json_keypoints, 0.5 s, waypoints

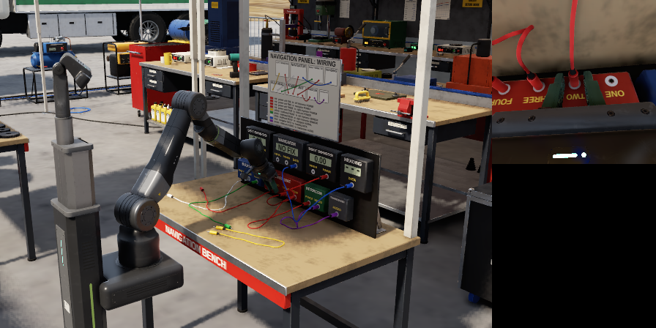R 735 85 68, 50 0 -87, 0 100 0, 28. Base. Camera -794 -1802 878, 57 77 -28, 81 -59 0
{"arm": {"points": [675.0, 84.5, 171.9, 734.5, 60.8, 67.7, 734.6, 108.4, 67.7]}, "base": [0.0, 0.0, 0.000]}

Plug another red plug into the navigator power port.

{"arm": {"points": [620.9, 93.5, 209.6, 683.9, 77.2, 106.0, 677.7, 124.5, 105.7]}, "base": [-0.4, 0.0, 0.000]}
